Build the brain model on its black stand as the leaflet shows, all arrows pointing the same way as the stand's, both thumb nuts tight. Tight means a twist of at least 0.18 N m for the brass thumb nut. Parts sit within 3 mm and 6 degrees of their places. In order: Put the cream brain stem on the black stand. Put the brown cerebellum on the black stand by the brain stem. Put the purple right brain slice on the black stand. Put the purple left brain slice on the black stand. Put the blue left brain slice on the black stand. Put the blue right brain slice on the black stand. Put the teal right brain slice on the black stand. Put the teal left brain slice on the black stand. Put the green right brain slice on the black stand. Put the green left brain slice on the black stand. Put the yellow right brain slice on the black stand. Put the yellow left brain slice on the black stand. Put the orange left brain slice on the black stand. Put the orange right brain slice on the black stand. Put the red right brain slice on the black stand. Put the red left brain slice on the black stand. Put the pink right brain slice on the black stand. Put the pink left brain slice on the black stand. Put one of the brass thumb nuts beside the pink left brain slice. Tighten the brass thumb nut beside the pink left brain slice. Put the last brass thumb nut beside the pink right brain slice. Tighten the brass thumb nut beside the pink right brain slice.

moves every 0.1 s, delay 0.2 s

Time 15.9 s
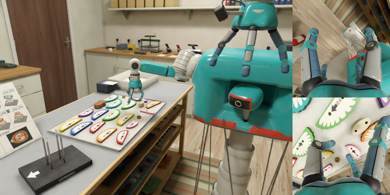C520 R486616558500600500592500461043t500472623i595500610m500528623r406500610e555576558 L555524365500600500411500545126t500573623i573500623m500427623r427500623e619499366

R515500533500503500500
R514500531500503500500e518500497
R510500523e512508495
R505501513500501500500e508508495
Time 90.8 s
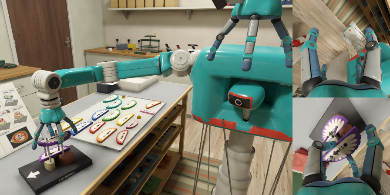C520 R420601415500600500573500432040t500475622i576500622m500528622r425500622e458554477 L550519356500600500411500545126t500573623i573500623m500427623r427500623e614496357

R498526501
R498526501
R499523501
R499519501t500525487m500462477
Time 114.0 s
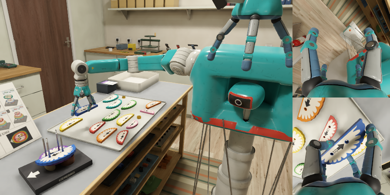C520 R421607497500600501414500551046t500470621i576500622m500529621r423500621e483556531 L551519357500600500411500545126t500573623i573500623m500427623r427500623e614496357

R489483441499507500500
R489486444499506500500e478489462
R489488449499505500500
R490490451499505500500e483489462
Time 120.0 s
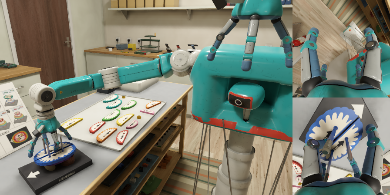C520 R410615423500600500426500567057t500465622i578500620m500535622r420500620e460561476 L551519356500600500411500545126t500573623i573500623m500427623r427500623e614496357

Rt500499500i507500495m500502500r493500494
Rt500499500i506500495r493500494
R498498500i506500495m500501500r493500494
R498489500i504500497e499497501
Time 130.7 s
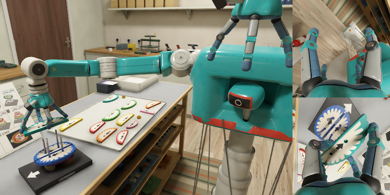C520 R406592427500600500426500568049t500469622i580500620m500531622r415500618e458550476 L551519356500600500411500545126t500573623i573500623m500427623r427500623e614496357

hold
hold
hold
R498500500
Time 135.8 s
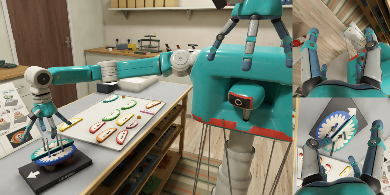C520 R409598423500600500426500568063t500462623i588500615m500538623r414500617e458554476 L551519356500600500411500545126t500573623i573500623m500427623r427500623e614496357

R499491501500500499500r495500495
hold
Rr498500498
Ri502500498
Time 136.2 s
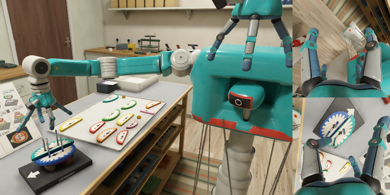C520 R409590423500600500426500568065t500461623i594500611m500539623r406500610e458550476 L551519356500600500411500545126t500573623i573500623m500427623r427500623e614496357

Ri502500498
L499501501
Ri502500498e500502502 L498504501e508506493
R498499501i502500498e499504501 L498508501e507510494
Ri502500498e499506501 L498511501e507513493
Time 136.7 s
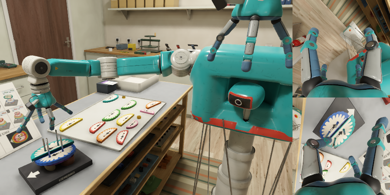C520 R409591423500600500426500568065t500461623i592500612m500539623r404500608e458550476 L551520356500600500411500545126t500573623i573500623m500427623r427500623e614496357

R499499500i502500498e499507500 L499513501e508515492
R499499500e499508500 L499516501e508517492
Re499510499 L498518501e507519492
Ri504500497e499510499 L498518501e507520492
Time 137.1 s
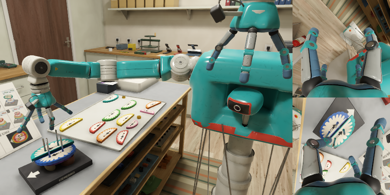C520 R409591423500600500426500568065t500461623i590500614m500539623r404500608e457553475 L551526356500600500411500545126t500573623i573500623m500427623r427500623e614502356

Re499510498 L499519501e507521492
Re499511498 L499519501e507521491
Ri503500497e499510498 L498518501e507520491
R499500501i503500497e499509498 L498517502e507519491
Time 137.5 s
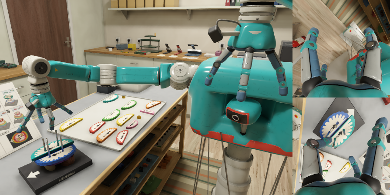C520 R409590423500600500426500568065t500461623i592500612m500539623r404500608e457558474 L551535356500600500411500545126t500573623i573500623m500427623r427500623e614510355

Ri503500497e499509498 L499515502e507517492
R499501500i502500498e499508498 L499512501e507514492
Re500505498 L499509501e507511492
L499506501e507509492
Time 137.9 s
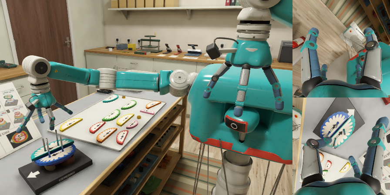C520 R409590423500600500426500568065t500461623i593500612m500539623r404500608e456563473 L550542356500600500411500545126t500573623i573500623m500427623r427500623e613518354

Ri504500496 Le507504494
hold
hold
hold
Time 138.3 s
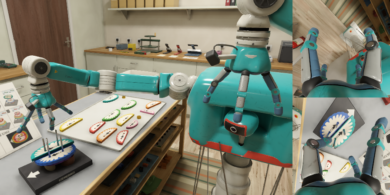C520 R409590423500600500426500568065t500461623i592500612m500539623r404500608e456564472 L551544356500600500411500545126t500573623i573500623m500427623r427500623e613522354

hold
B499500500
R499501501 B492500500
L499499502 B481500500
R500499504499500500500 B469500500
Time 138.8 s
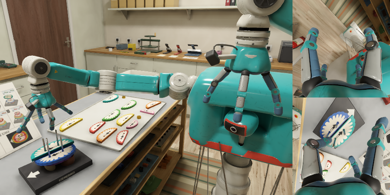C520 R409591423500600501426500568065t500461623i592500612m500539623r404500608e456564472 L551544356500600500411500545126t500573623i573500623m500427623r427500623e614522354

B458500499
B450500498
R499500501 B443500498
B438500498
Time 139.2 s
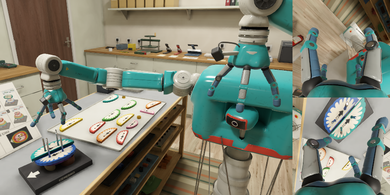C520 R417591437500600500426500568065t500461623i592500612m500539623r404500608e462564483 L558544370500600500411500545126t500573623i573500623m500427623r427500623e620522365

B435501498
B435501498
B439500500
B444500500
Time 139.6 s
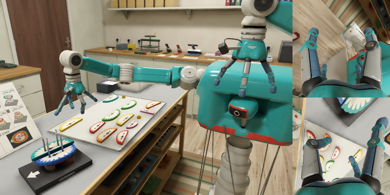C520 R429591461500600500427500568065t500461623i592500612m500539623r404500608e474565507 L570544394500600500411500545126t500573623i573500623m500427623r427500623e631522389

B451500500
B461500500
B473500500
B485500500
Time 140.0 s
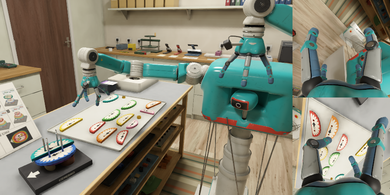C520 R439590482500600500427500568065t500461623i592500612m500539623r404500608e485565528 L580544415500600500411500545126t500573623i573500623m500427623r427500623e642522410

hold
hold
hold
hold
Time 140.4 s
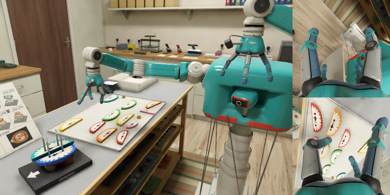C520 R442591487500600500427500568065t500461623i592500612m500539623r404500608e488565535 L583544420500600500411500545126t500573623i573500623m500427623r427500623e646522417

R498500513500504500500t500499500m500501500 B500500500
R497500526500510500500e503487529
R496501541500518500500e508476545
R496503552500525500500e514468553
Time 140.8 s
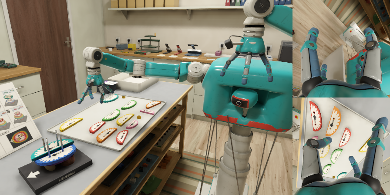C520 R442591490500600500430500571065t500461623i592500612m500539623r404500608e489564537 L583544420500600500411500545126t500573623i573500623m500427623r427500623e646522417

R496505558500532500500e522452551
R496506560499537501500
R497508560499541501500
R496510558499544500500
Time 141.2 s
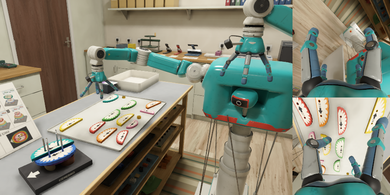C520 R441593513500600500464500593066t500460623i592500612m500540623r404500608e494551557 L583544420500600500411500545126t500573623i573500623m500427623r427500623e646522417

R494512557499545500500
R495514556499544500500
R496515555500544500500
R496515554500545500500
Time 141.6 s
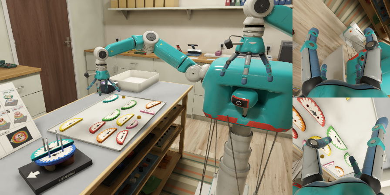C520 R441598538500600500529500596066t500460623i592500612m500540623r404500608e505530562 L583544420500600500411500545126t500573623i573500623m500427623r427500623e646522417

R495517554500544500500
R495518555500544500500
R496519557500544500500
R495519558500544500500
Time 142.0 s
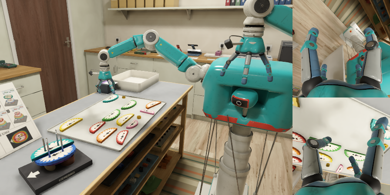C520 R441605562500600500582500557066t500460623i592500612m500540623r404500608e507528564 L583544420500600500411500545126t500573623i573500623m500427623r427500623e646522417

R495519560500542501500
R495520561500538501500
R495518557500532500500
R495517551500525500500
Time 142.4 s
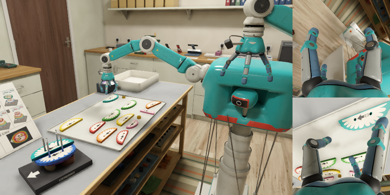C520 R441614587500600500600500495066t500460623i592500612m500540623r404500608e504535566 L583544420500600500411500545126t500573623i573500623m500427623r427500623e646522417

R495513538500517501500
R495508526500510501500
R496503514
R496502506500501500500
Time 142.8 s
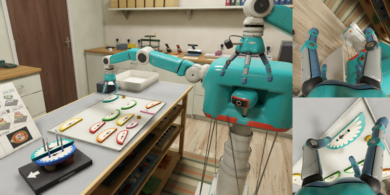C520 R440620605500600500592500462066t500460623i592500612m500540623r404500608e500551569 L583544420500600500411500545126t500573623i573500623m500427623r427500623e646522417

hold
hold
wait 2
R499511503500501500500
R502521504500502499500
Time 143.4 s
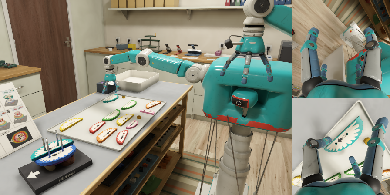C520 R440621607500600500592500460066t500460623i592500612m500540623r404500608e499555570 L583544420500600500411500545126t500573623i573500623m500427623r427500623e646522417

R502527504
R501527504500501500500
R500524503
R498519503
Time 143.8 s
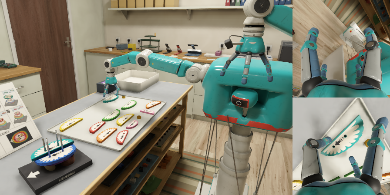C520 R442628608500600500591500458066t500460623i592500612m500540623r404500608e499557570 L583544420500600500411500545126t500573623i573500623m500427623r427500623e646522417

R497511503
hold
hold
Rt500505500m500495500
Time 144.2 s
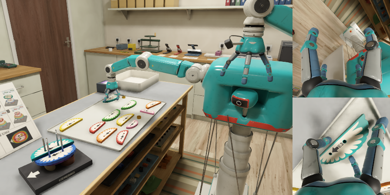C520 R443635608500600500591500458066t500460623i592500612m500540623r404500608e499560571 L583544420500600500411500545126t500573623i573500623m500427623r427500623e646522417

hold
Rt500505500
Rt500505500m500495500
Rt500505500m500495500
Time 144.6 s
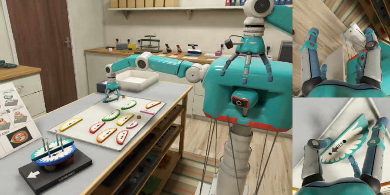C520 R443635608500600500591500458060t500464623i592500612m500538623r404500608e499560571 L583544420500600500411500545126t500573623i573500623m500427623r427500623e646522417

hold
Rm500495500
Rt500507498m500490498
Rt500521491i502500499m500471488r504500504
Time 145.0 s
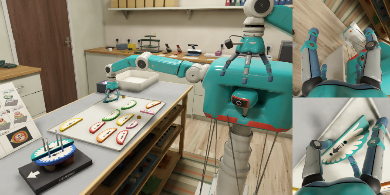C520 R443635608500600500591500458054t500468623i592500612m500535623r404500608e499560571 L583544420500600500411500545126t500573623i573500623m500427623r427500623e646522417

Rt500532482i499500501m500456474r505500504
Rt500533481i496500503m500456472r505500504
Rt500531483i494500504m500456474r505500504
Ri494500504r505500504
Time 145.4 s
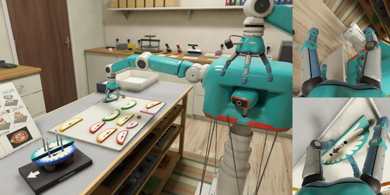C520 R443635608500600500591500458049t500471622i592500612m500533622r407500612e499560571 L583544420500600500411500545126t500573623i573500623m500427623r427500623e646522417

Rt500530484i494500504m500457475r505500504
Ri494500504r506500504
Ri494500503r506500504
hold
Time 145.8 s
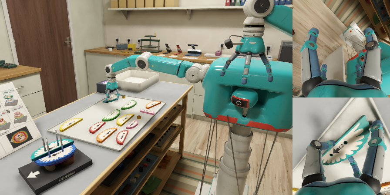C520 R443635608500600500591500458049t500471622i585500617m500533622r412500616e499560571 L583544420500600500411500545126t500573623i573500623m500427623r427500623e646522417

R496502503i496500502r504500503
Ri494500503
R496502503
Rr498500499
